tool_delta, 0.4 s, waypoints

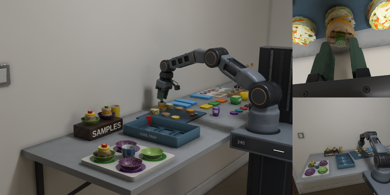R 94 516 2200, -16 98 12, -61 -1 -79, 26. Base. Camera 609, 0 23 97, 100 -1 0

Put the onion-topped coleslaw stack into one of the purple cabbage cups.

R544500484500495500534 B500500500
